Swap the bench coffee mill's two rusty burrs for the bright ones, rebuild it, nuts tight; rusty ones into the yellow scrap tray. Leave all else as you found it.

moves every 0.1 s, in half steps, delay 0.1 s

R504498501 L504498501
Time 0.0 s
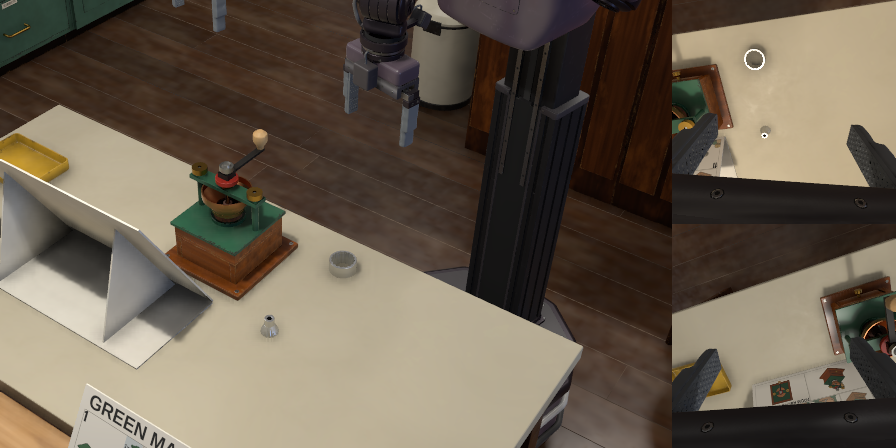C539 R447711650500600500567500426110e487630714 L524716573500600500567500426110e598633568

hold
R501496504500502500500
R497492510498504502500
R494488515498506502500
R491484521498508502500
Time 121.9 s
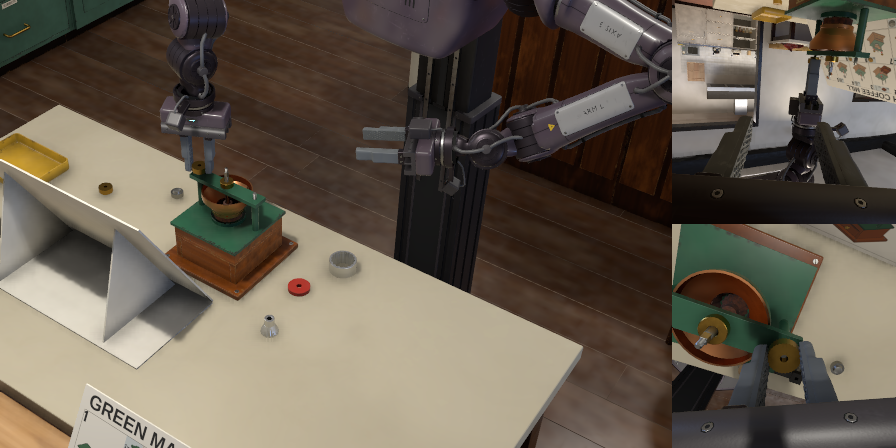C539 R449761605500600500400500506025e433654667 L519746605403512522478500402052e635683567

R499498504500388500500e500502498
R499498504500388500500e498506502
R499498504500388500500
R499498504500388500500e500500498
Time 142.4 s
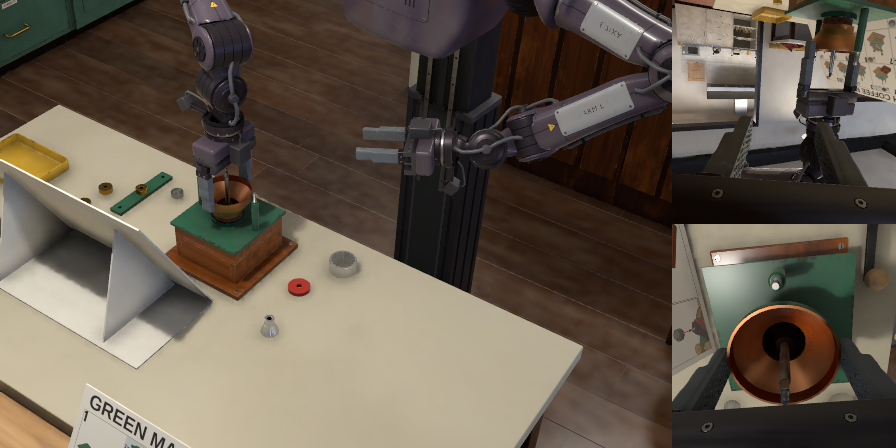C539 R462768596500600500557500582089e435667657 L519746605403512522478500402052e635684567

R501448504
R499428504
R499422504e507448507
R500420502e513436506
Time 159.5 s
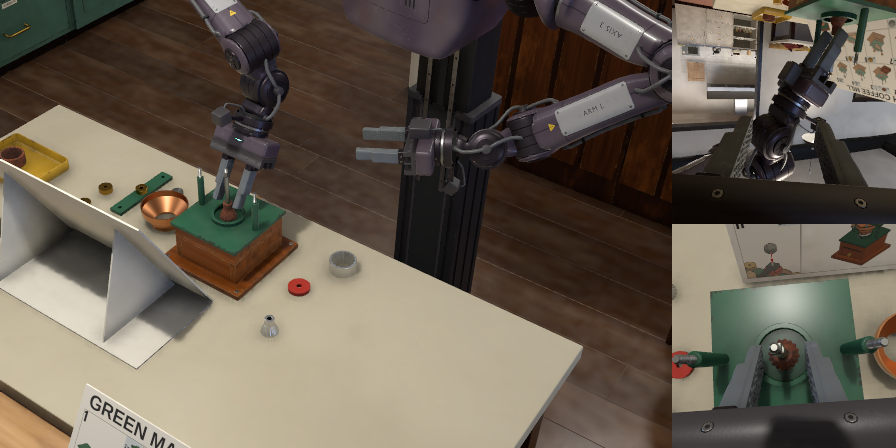C539 R462774596471586459418500558034e430679668 L519746605403512522478500402052e635684567

hold
hold
R500498502500498500466
hold
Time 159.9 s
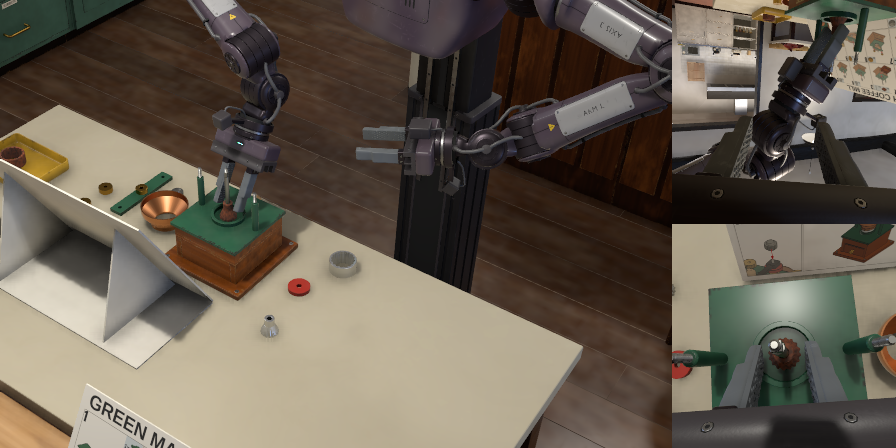C539 R462775596471586459418500558034e430680668 L519746605403512522478500402052e635684567

hold
hold
hold
hold
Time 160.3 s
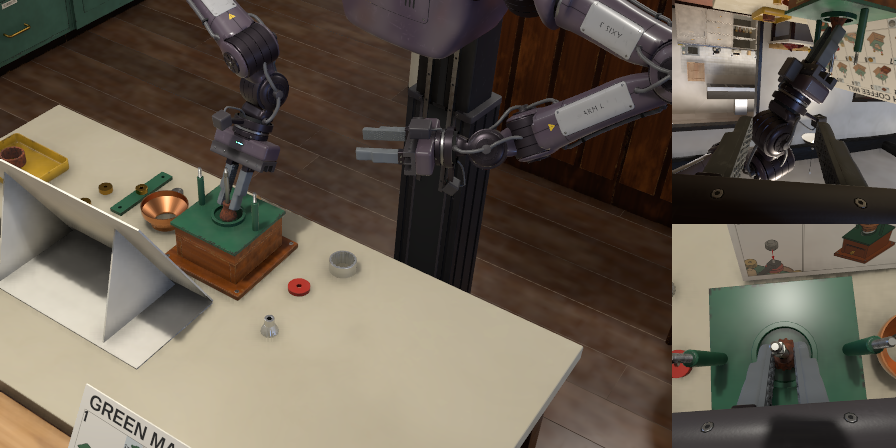C539 R462775596471586459418500557016e430680668 L519746605403512522478500402052e635684567

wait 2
R499468504e500480502
R500434502e497462504
R500414502e495456505
R501408504e499452508
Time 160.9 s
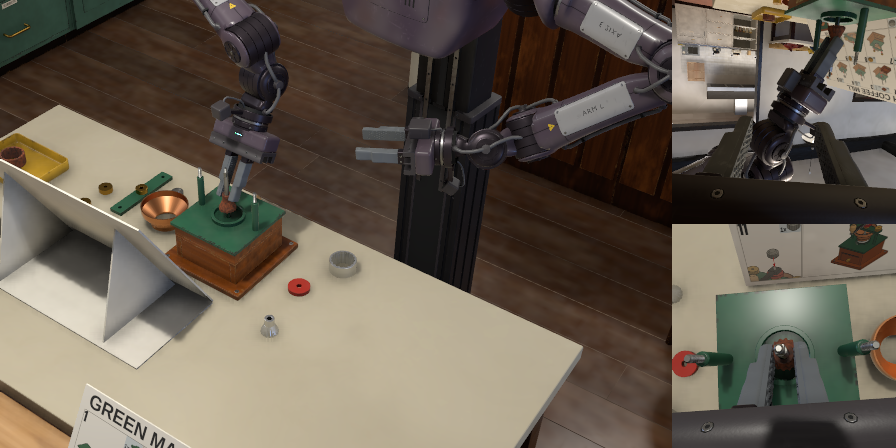C539 R462768596471586459418500557016e429675669 L519746605403512522478500402052e635683567

R501408504
R495416505
R471444518
R442472534
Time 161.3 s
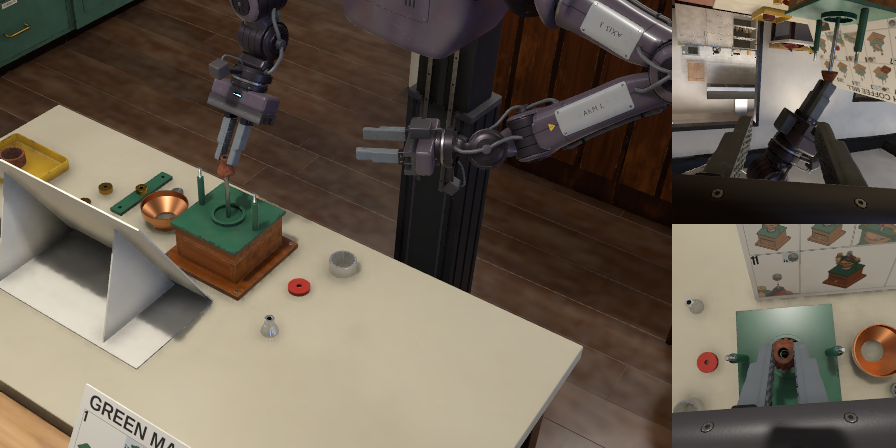C539 R461749597471586459418500557016e429665672 L519746605403512522478500402052e635684567

R416496550
R398510559
R393520563e497522629
R395524563e507518616
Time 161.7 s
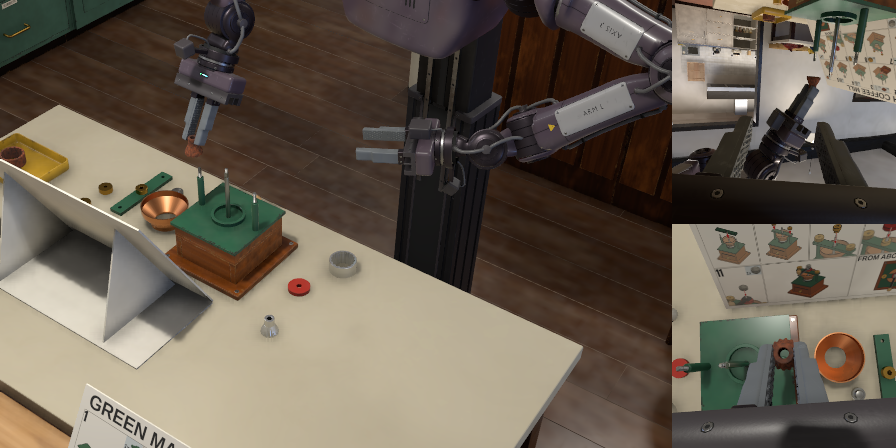C539 R444747606471587459418500557016e425667694 L519746605403512522478500402052e635684567

R398526561e516522608
R396528561e522520594
R396532561500500500500
R398532561
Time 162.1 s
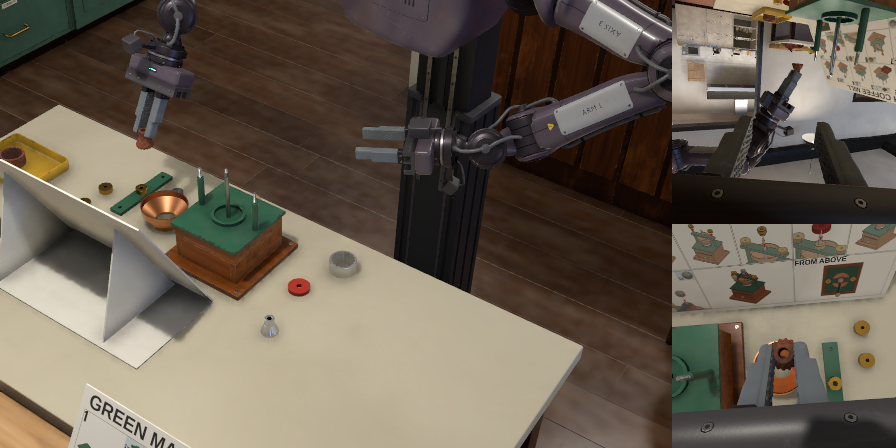C539 R421753619471587459418500557016e428671719 L519746606403512522478500402052e635684567

R398536561
R398538559
R400538558
R402540558
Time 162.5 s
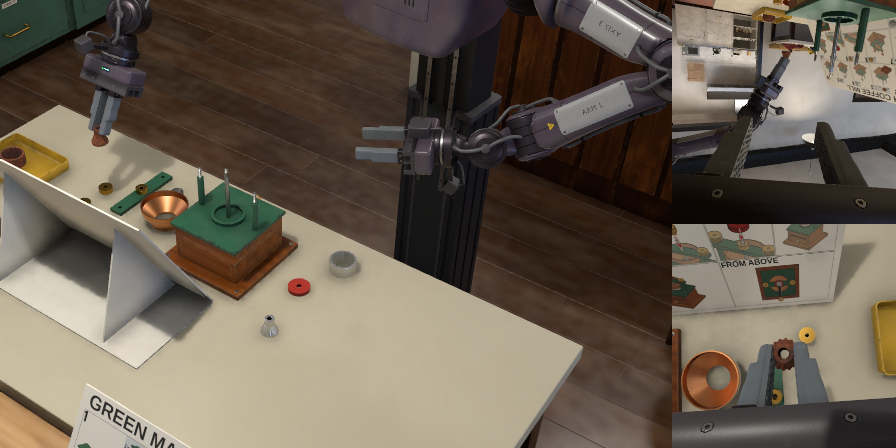C539 R398761632472587459418500557016e433674729 L519746606403512522478500402052e635684567

R402544558
R402548558e491506482
R407554555e486506470
R416558550e478514456
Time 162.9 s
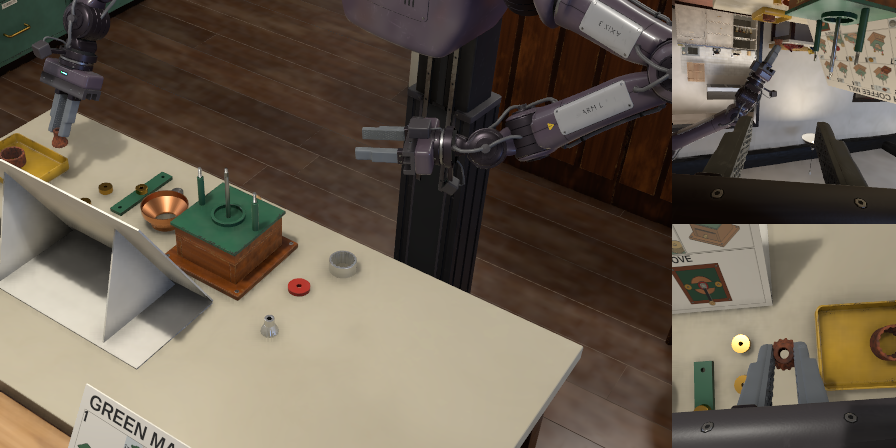C539 R376771645472587459418500557016e432676729 L519746606403512522478500402052e635684567

R437560539
R462552523
R484530510
hold
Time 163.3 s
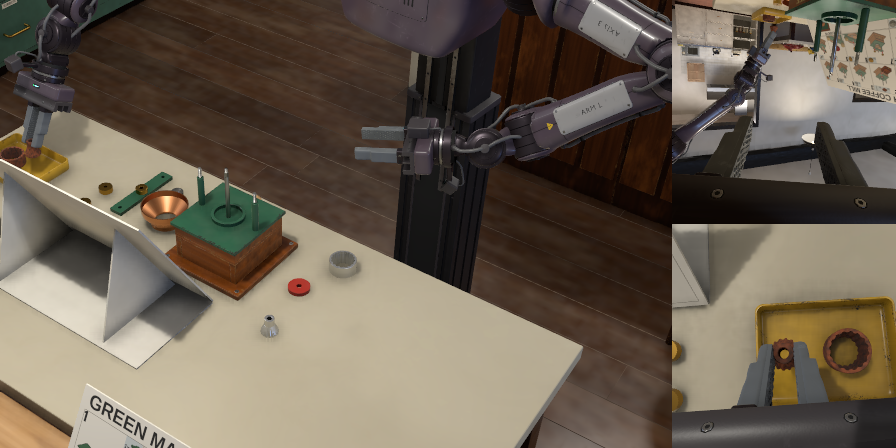C539 R361785653472587459418500557016e429680721 L518746606403512522478500402052e635684567

hold
hold
R504498501
hold
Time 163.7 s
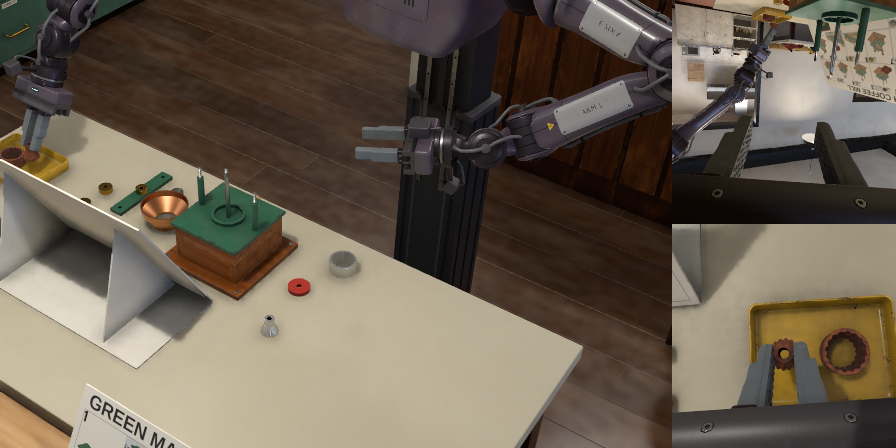C539 R360786653471587459418500557016e429680720 L519746606403512522478500402052e635684567

R504500499
hold
hold
R504496501
hold
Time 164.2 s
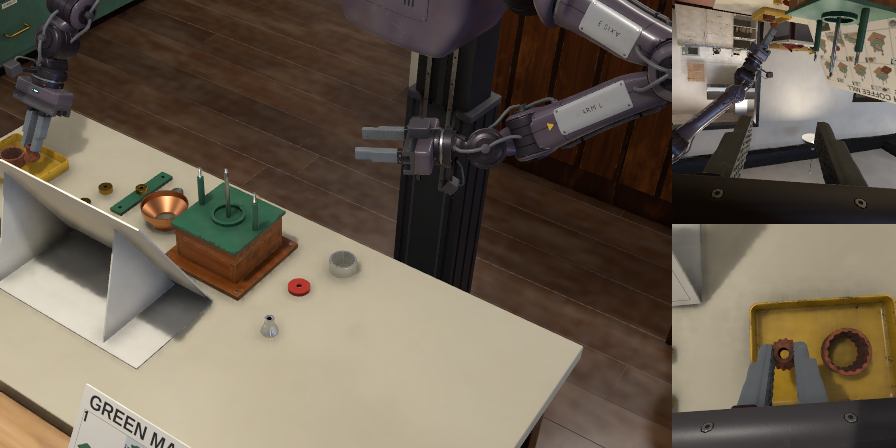C539 R360786653472587459418500557016e429680720 L519746606403512522478500402052e635684567

hold
R502516500
R504536501
R504540499
R502532500
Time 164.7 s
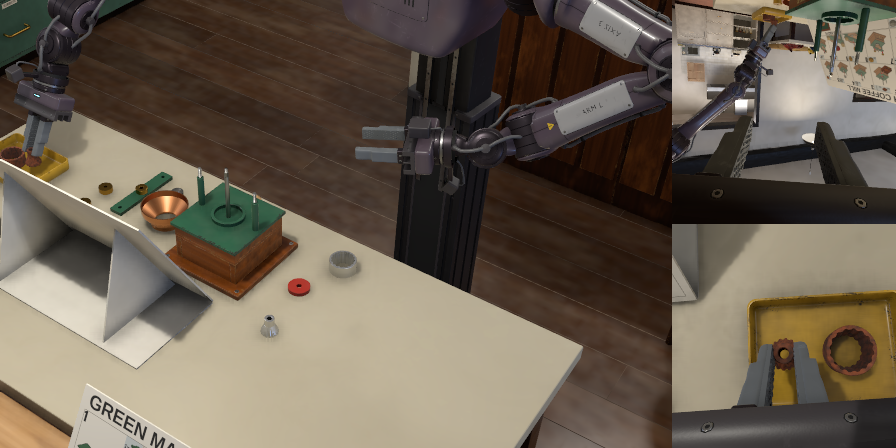C539 R361790653472587459418500557016e428682718 L519746606403512522478500402052e635684567

R502520500
R504512503500500500512
R504504501
hold
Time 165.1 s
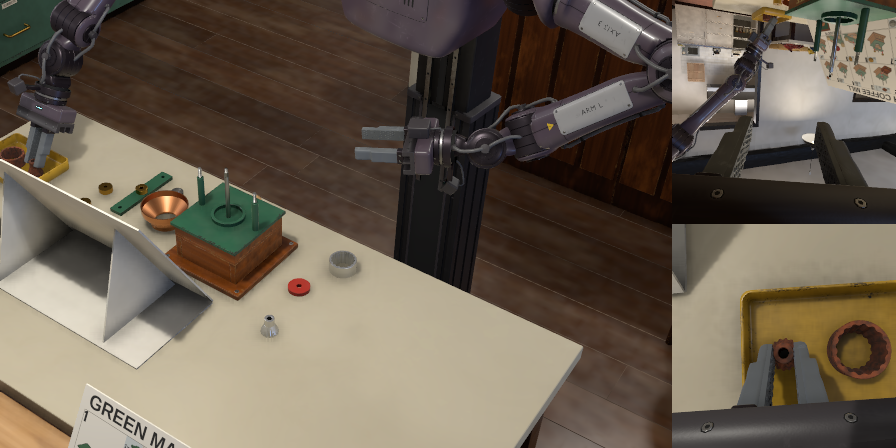C539 R361796653472587459418500557016e428685715 L519746606403512522478500402052e635684567

R502498500
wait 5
R502496500
hold
hold
hold
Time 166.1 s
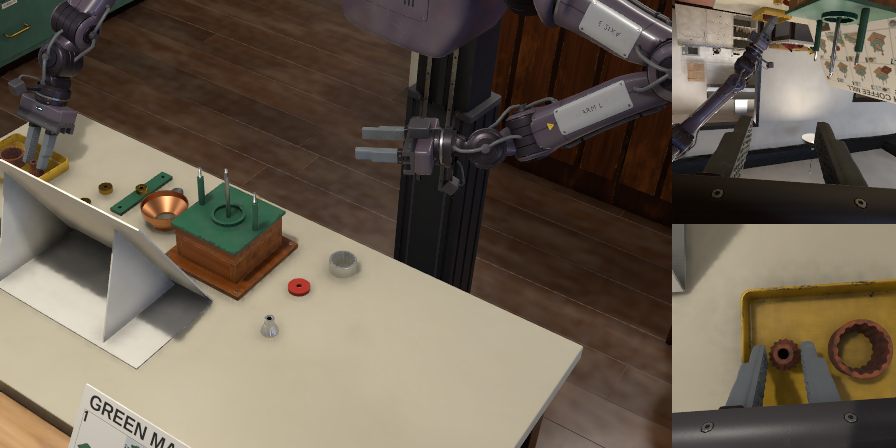C539 R361796653472587459418500557028e428685715 L519746606403512522478500402052e635684567

R505466497
R510434487500500500506
R527424457
R546432426
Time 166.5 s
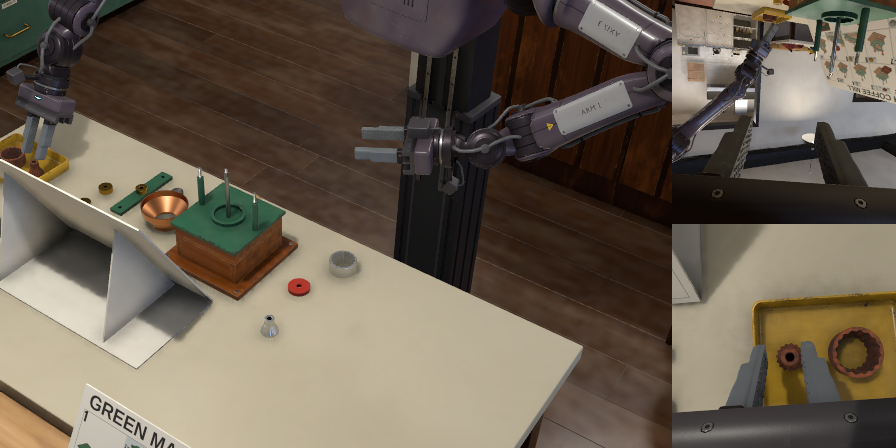C539 R362787651472587459418500557028e428682718 L518746606403512522478500402052e635684567

R559448406e491480478
R564464400
R568474399
R571482402
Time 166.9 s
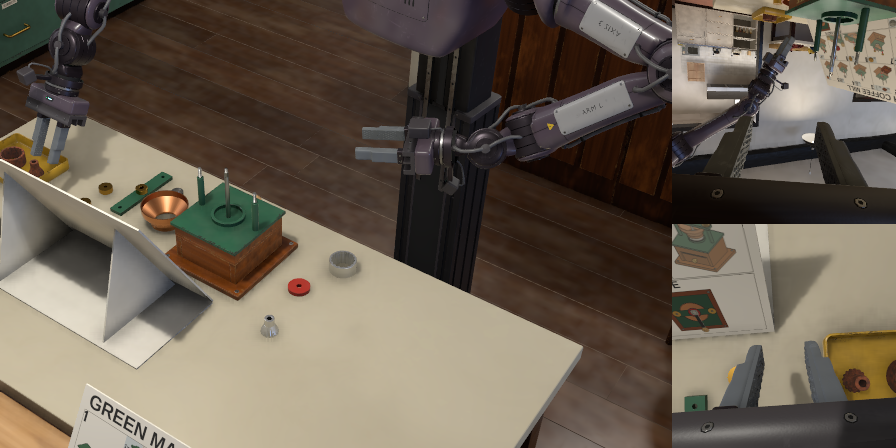C539 R374777631472587459418500557034e427678716 L519746606403512522478500402052e635684566

R575484404
R579488407e489498438
R580492409e492502430
R582494409e495504424
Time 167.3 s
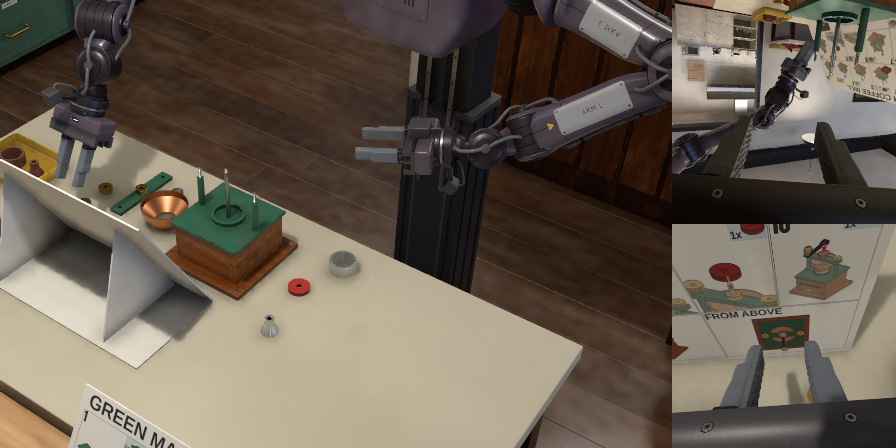C539 R391775609472587459418500557034e425677705 L519746606403512522478500402052e635684567

R588498412e500508419
R589498416e504508418
R591498419
R593502423
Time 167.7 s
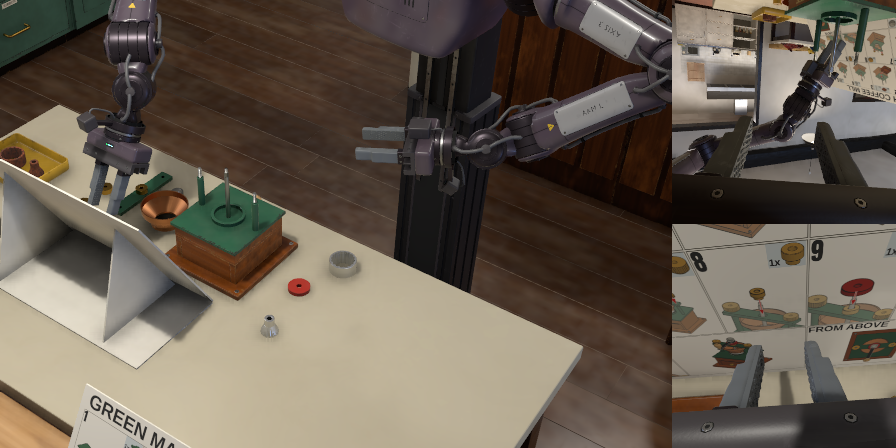C539 R410774590472587459418500557034e425679688 L519746605403512522478500402052e635684567

R596504425
R600508430
R599508432
R601510434e544516410
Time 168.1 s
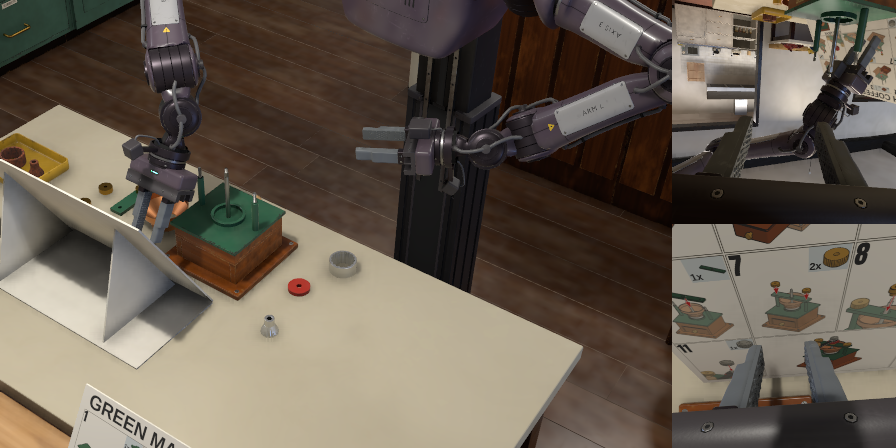C539 R431776573472587459418500557034e429682670 L519746605403512522478500402052e635684567

R603512437e552518411
R606516441
R607520447
R607520449
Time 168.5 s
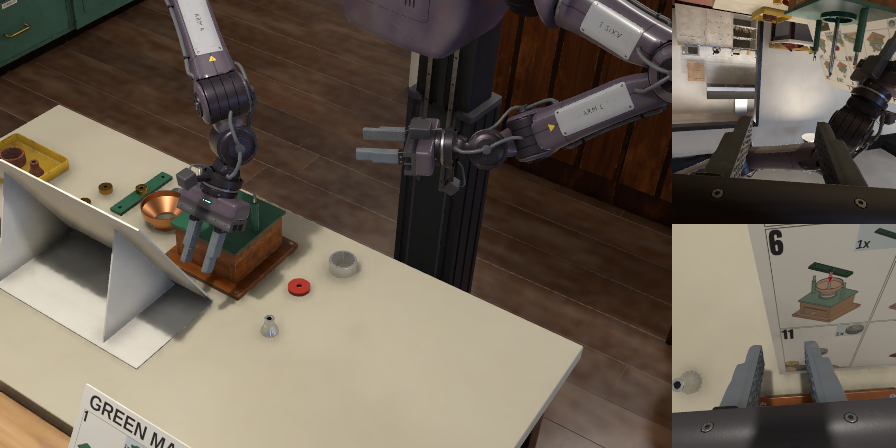C539 R454779559472587459418500557034e440687651 L519746605403512522478500402052e635684567

R604526453
R602534457
R579540469
R553540482
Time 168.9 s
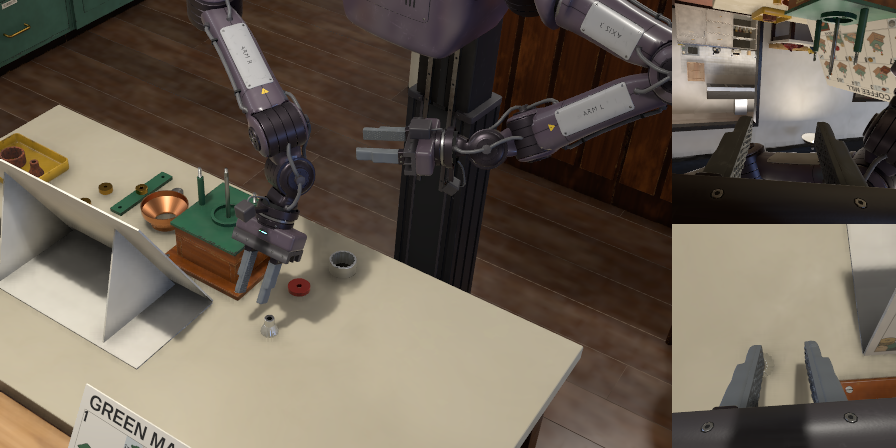C539 R477786549472587459418500557034e457694637 L519746605403512522478500402052e635684567

R523524493
R506506501
hold
hold
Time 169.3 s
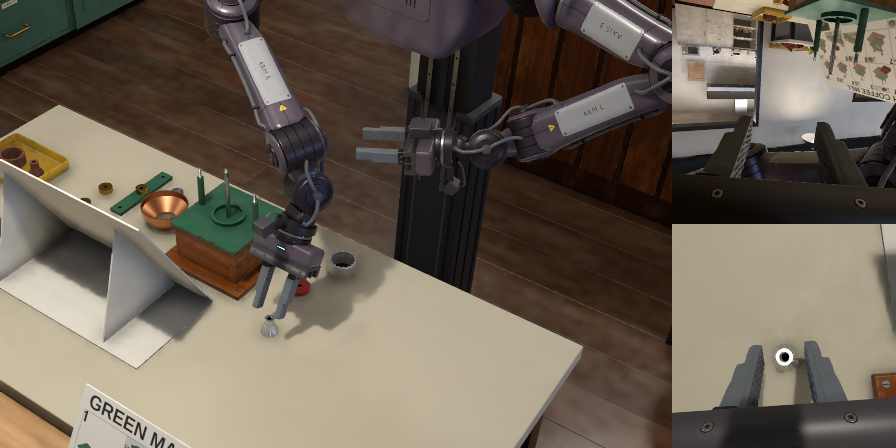C539 R481791547472587459418500557034e464698634 L519746605403512522478500402052e635684566

hold
hold
R499498504
R497498504
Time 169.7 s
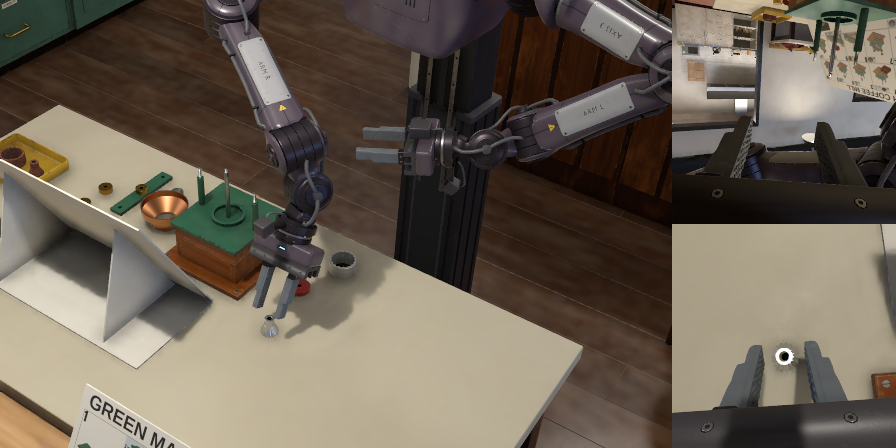C539 R481791547472587459418500557034e464698634 L519746605403512522478500402052e635684567

hold
hold
hold
R503514505
R505530505
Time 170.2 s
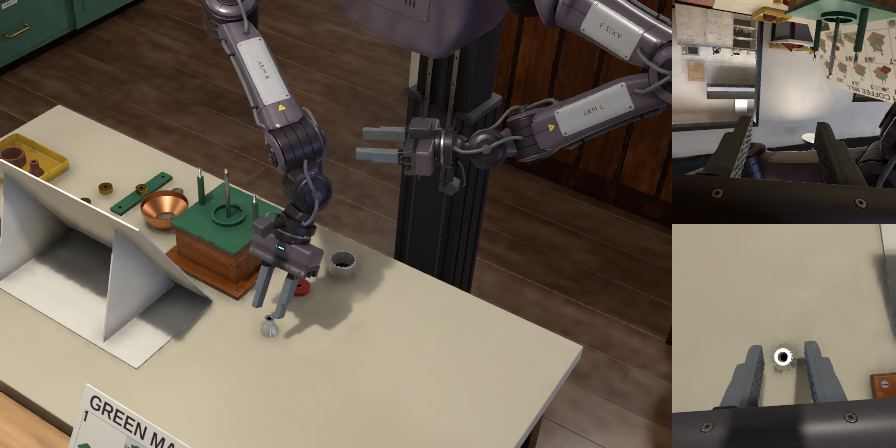C539 R481791547472587459418500557034e463698634 L519746605403512522478500402052e635684567

R505528505
R502518502
R500508502
hold
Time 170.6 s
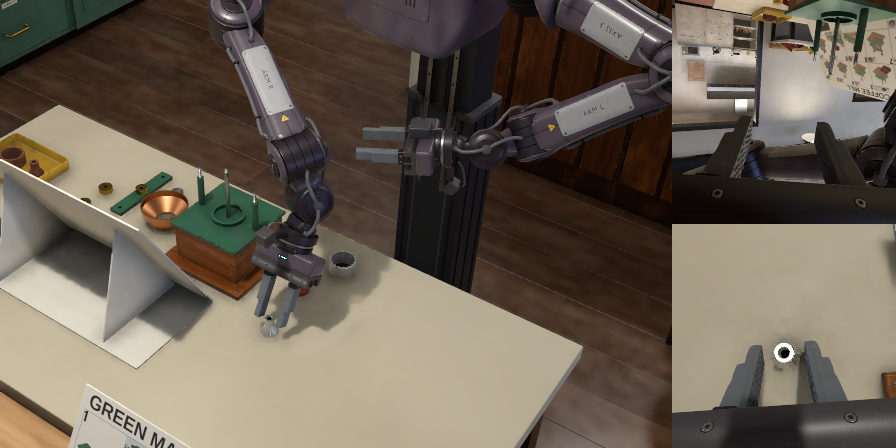C539 R482797547472587459418500557034e466701634 L519746605403512522478500402052e635684567

R499498504
R499498504500500502466
hold
hold
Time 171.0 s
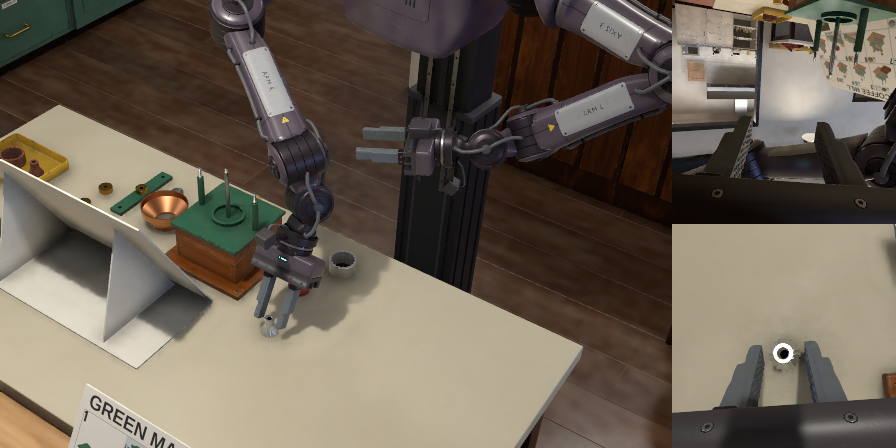C539 R482797547471587459418500557034e466701634 L519746605403512522478500402052e635684567

hold
hold
hold
hold
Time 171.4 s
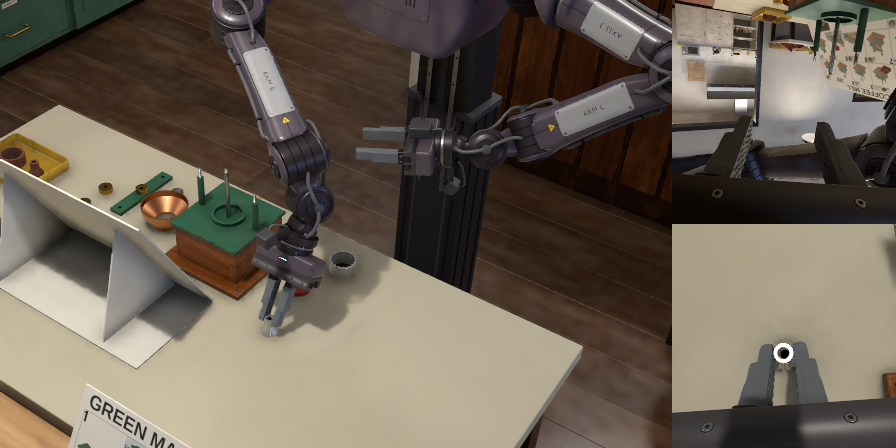C539 R482797547471587459418499557015e466701634 L519746605403512522478500402052e635684567

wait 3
R499464506
R496430512
R488406526500496500500
R483396544500494500500e436442525
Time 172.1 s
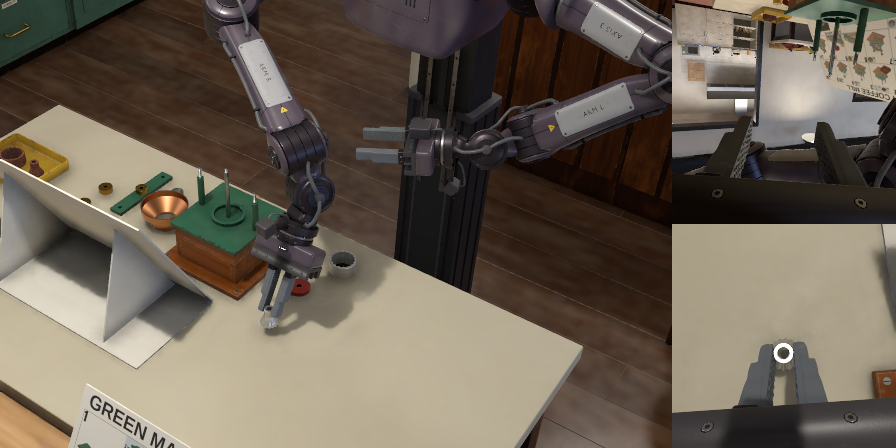C539 R482790548471586459418500557015e462698634 L519746605403512522478500402052e635684567

R477394559500492498500
R473400569500490500500
R468410576500490500500
R467416582502488500500
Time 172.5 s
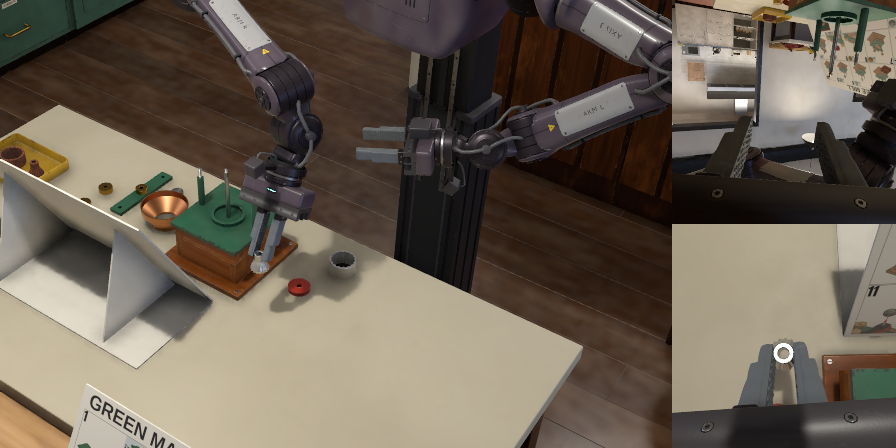C539 R477768560474586457414500552015e447686643 L519746605403512522478500402052e635684567

R464422590502486500500
R464426594500486500500
R463434598500486500500
R463446598502486500500
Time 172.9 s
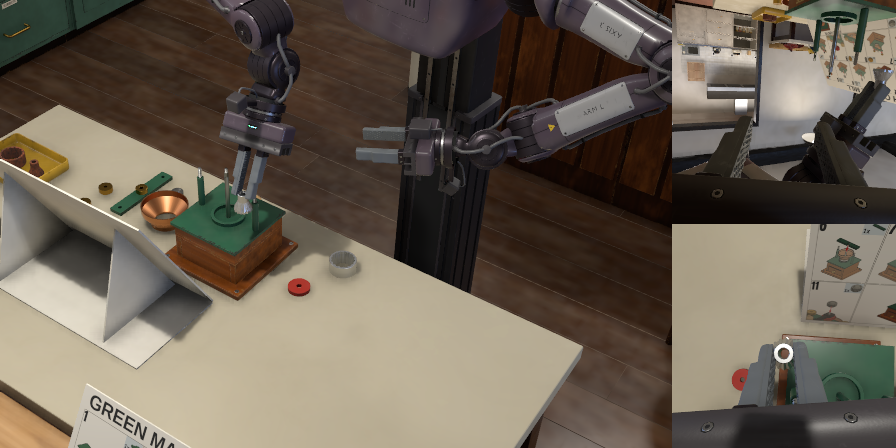C539 R469751578478586454410500543015e433677661 L519746605403512522478500402052e635684567

R467474582502488500500
R477498561500492500500
R489514535
R496518512500498500500
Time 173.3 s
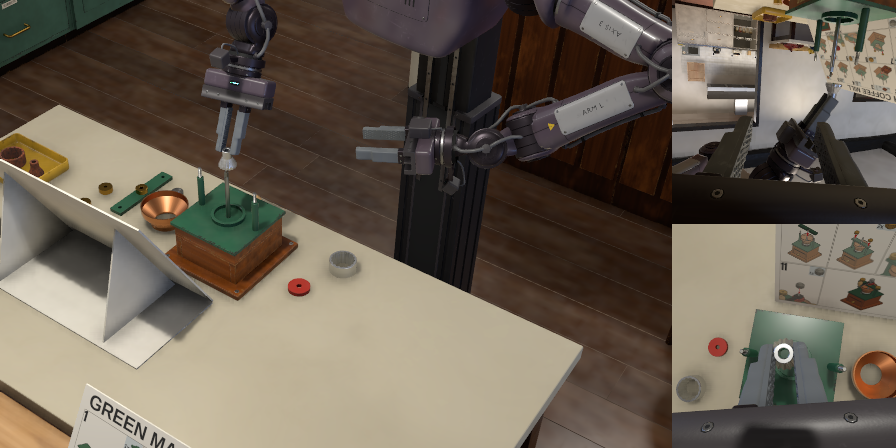C539 R462745595482586453406500535015e426674682 L519746606403512522478500402052e635683567

R500512502
hold
R502498502500500500500
hold
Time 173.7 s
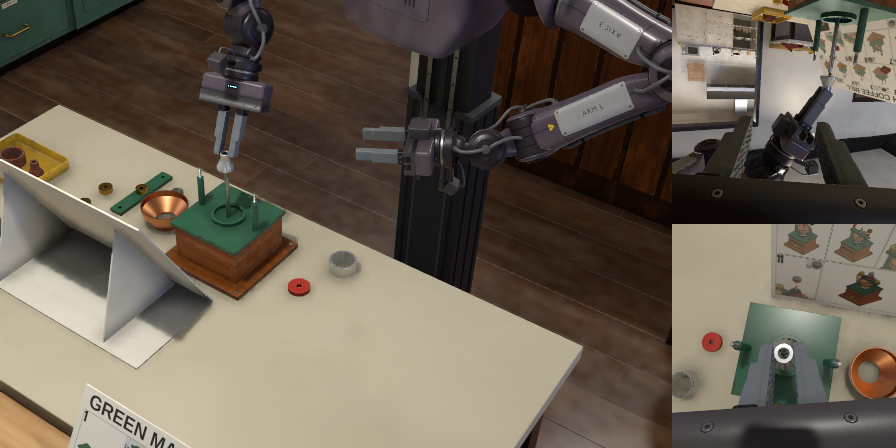C539 R462747596483586453406500534015e425676684 L519746605403512522478500402052e635684567

hold
hold
R500500500
R502504500
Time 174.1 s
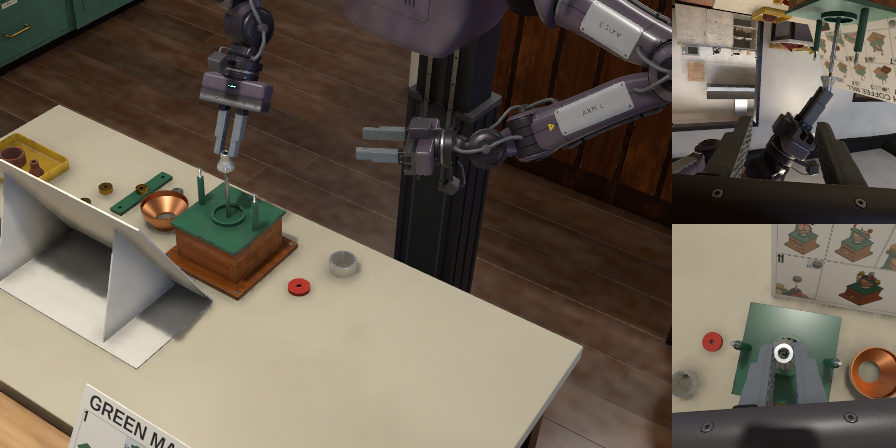C539 R462747596483587453406500534015e425676684 L519746605403512522478500402052e635684567

R502508500
R502508502
R502508502
R499510504
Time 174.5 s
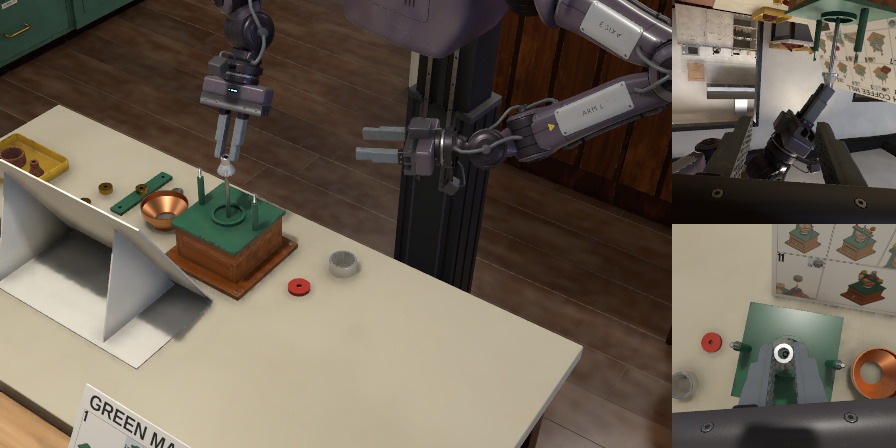C539 R462749596483587453406500534015e425677683 L519746605403512522478500402052e635684567

R499510504
R500508502e498500500
R502508502500502500500e501500494
R502506502500510500500e502502484
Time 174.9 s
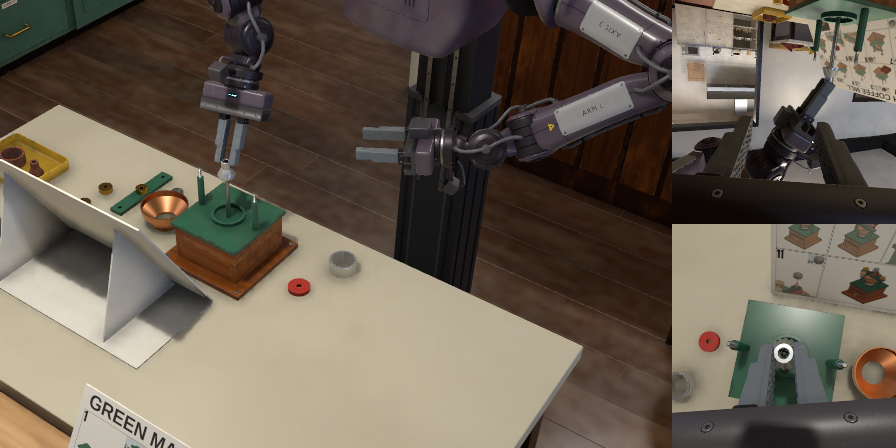C539 R462752596483587453406500534015e425678684 L519746605403512522478500402052e635683567

R500506502500518500500e504502474
R500504502500522500500
R502502502500522500500
R502502502500522500500e510486461
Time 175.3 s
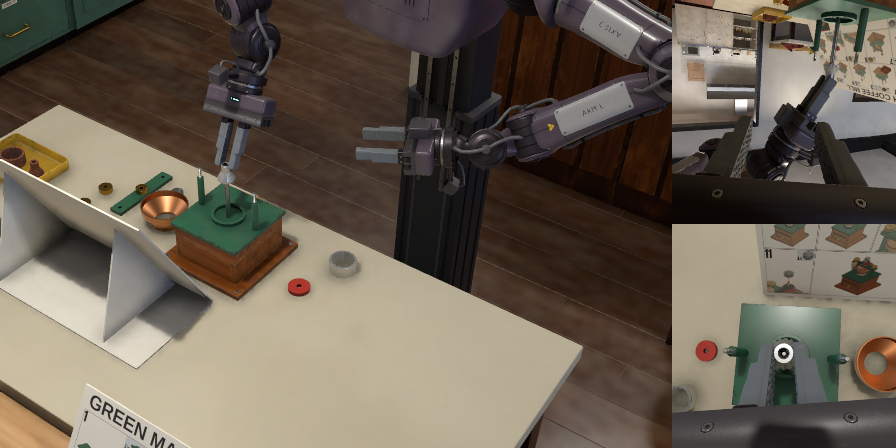C539 R462753596477587456412500547015e426678679 L519746605403512522478500402052e635684567

R499502504500522500500e510474461
R500500502500514502500
hold
hold
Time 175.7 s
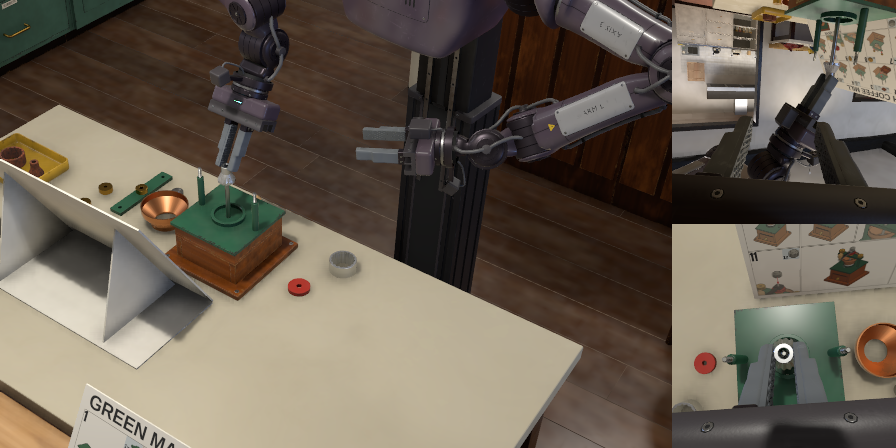C539 R462754596471587459418500557015e428675671 L519746605403512522478500402052e635683567

hold
hold
R499522504
R499548504
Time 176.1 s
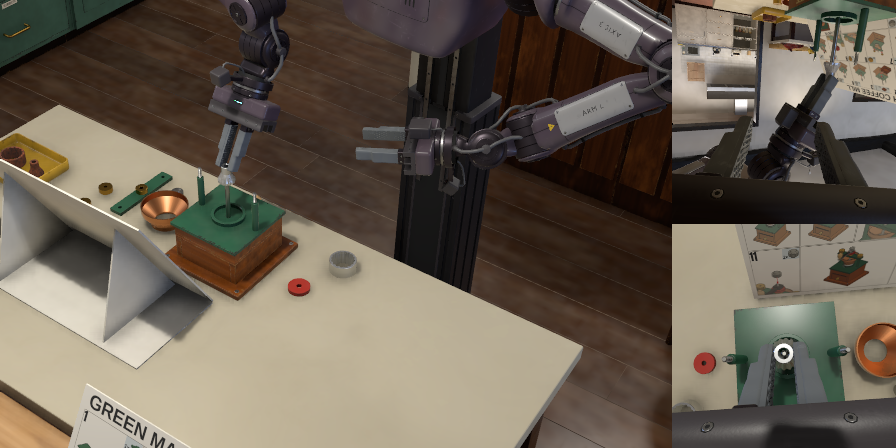C539 R462754596471586459418500557015e428675671 L519746605403512522478500402052e635684567

R499562504
R499564504
R501556504
R501546504
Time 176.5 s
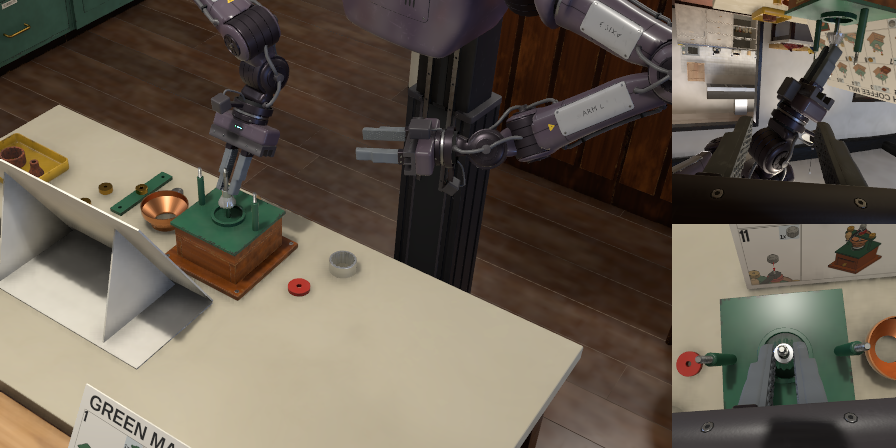C539 R462768596471587460418499557015e429682671 L519746605403512522478500402052e635684567

R500532502
R500520502
hold
R501506504
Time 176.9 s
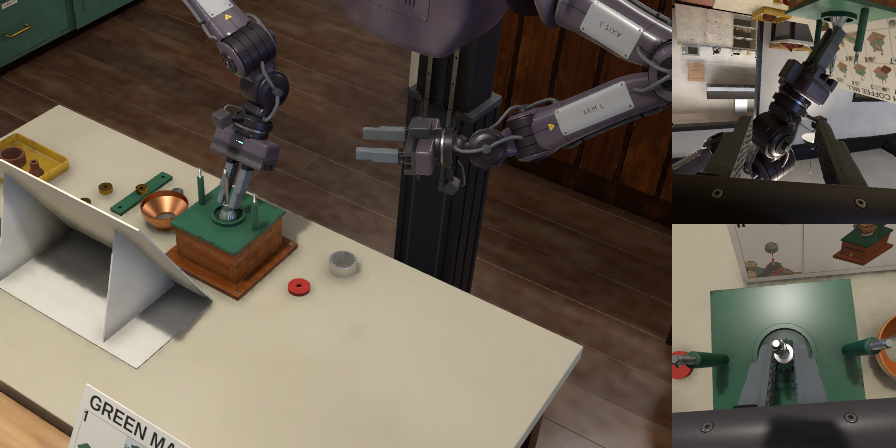C539 R462774596471586459418500557015e429685672 L519746606403512522478500402052e635683567

hold
hold
R500498502500500500500
hold
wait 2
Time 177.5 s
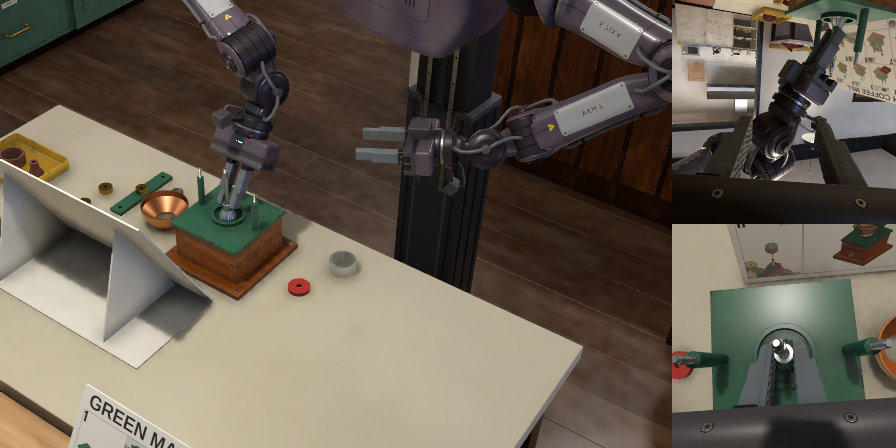C539 R462774596471586459418499557015e429686672 L519746605403512522478500402052e635684567

R500500502500500500519
hold
hold
hold
hold
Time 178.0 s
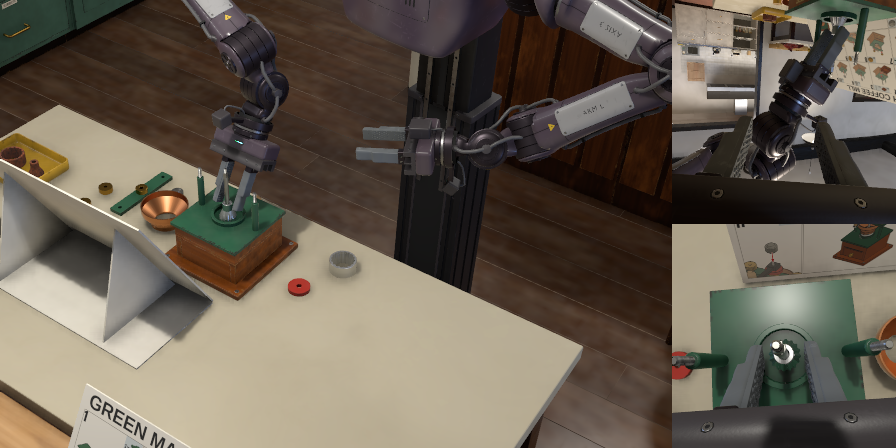C539 R461774596471586459418499557034e429686672 L519746605403512522478500402052e635684567

hold
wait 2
R501478504 L525498482
R501456504500500498500 L553498457
R501436504 L571500442
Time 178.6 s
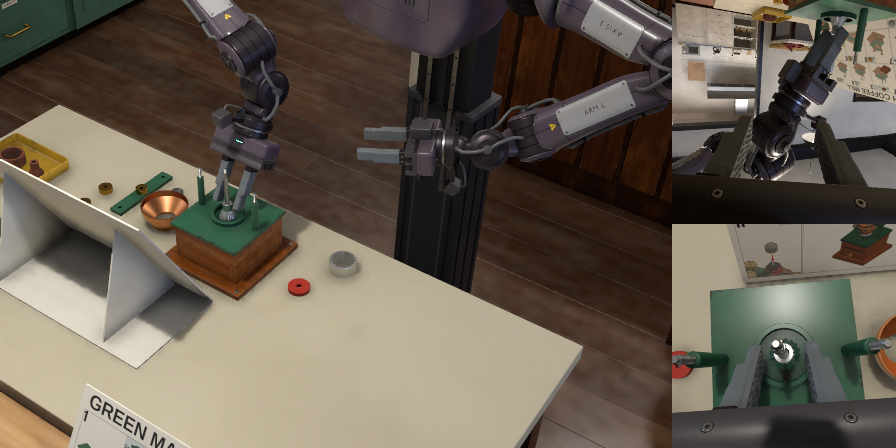C539 R461772596471586459418499557034e429685672 L521746604403512522478500402052e637681568

R501426504 L581500435
R500424502e501450494 L583500432
R502430500500500500532e502436488 L579498433
R523450497500490500500e507434481 L567498443e511472522
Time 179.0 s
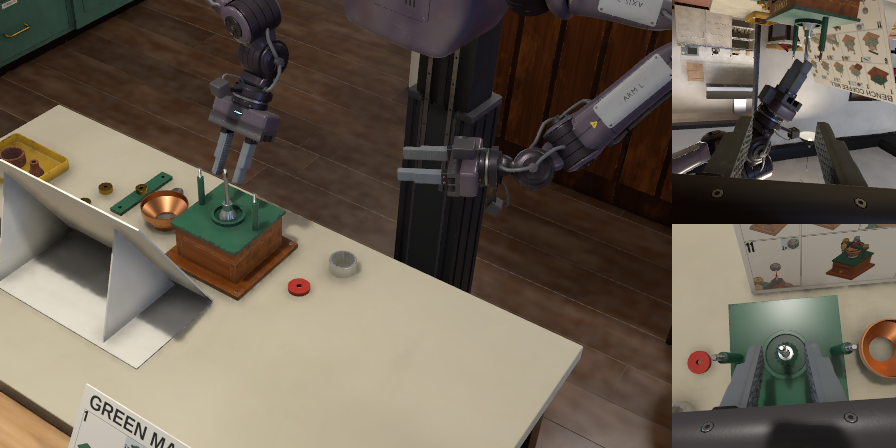C539 R462757596472587459418500557034e428677672 L538746589403512522478500402052e646669579

R550476493500478500500e512456474 L551498455e506482513
R576504489500468500500e513492466 L528500476e501494504
R593528486500460500500e516524462
R597544486500456500500e514546462 L499498504
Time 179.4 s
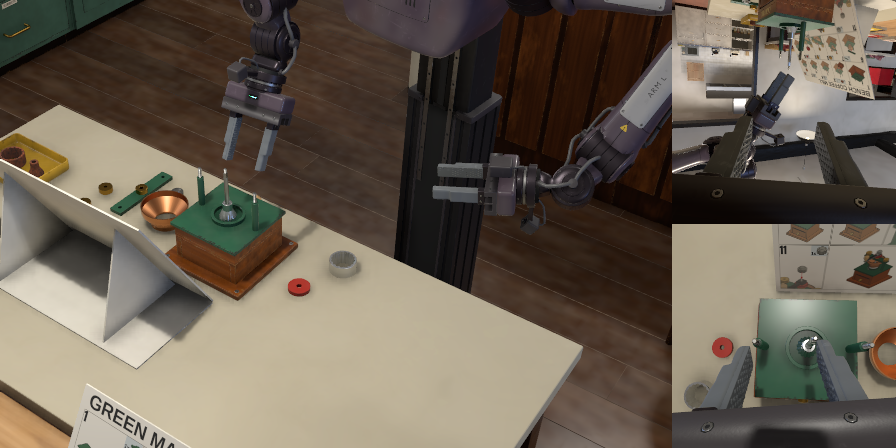C539 R472752594478587455410500544061e430668667 L550746579403512522478500402052e649664584

R595552488500458500500e516550462
R591558487498460498500e520540465
R587566489498462498500e523540465
R580572490500464500500
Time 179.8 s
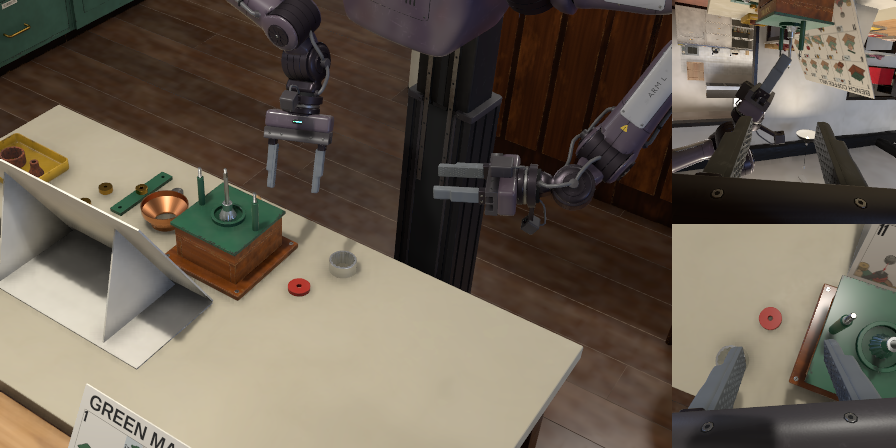C539 R493763591493587451401500514066e434677658 L550746579403512522478500402052e648664583

R574578491500468500500
R562588491498472498500
R550590493498478498500
R529578498498486500500
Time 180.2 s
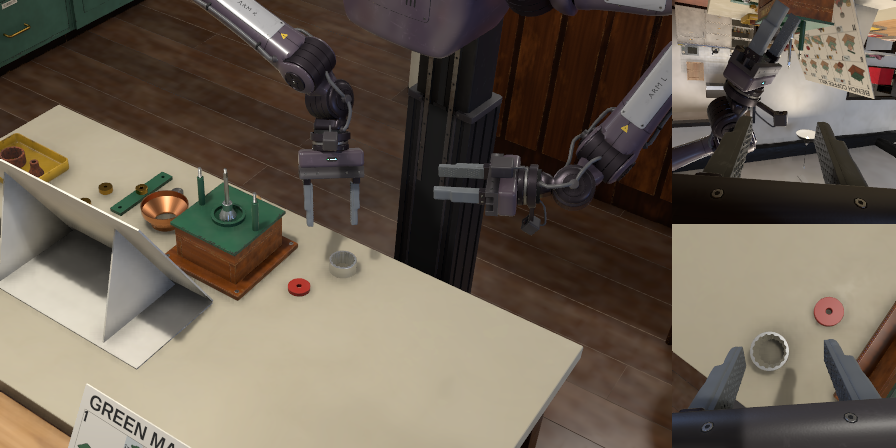C539 R509780588505587451401500489066e441688650 L550746579403512522478500402052e649664584

R514560502498494500500
R504532503
R500510502
hold
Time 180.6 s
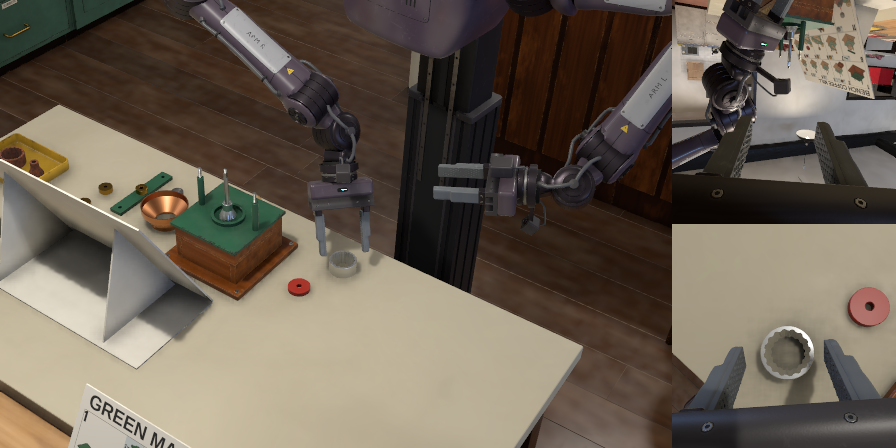C539 R514794587509587451401500483066e445695648 L550746579403512522478500402052e649664584

hold
R498512502500498500500
R498524502
R497522504
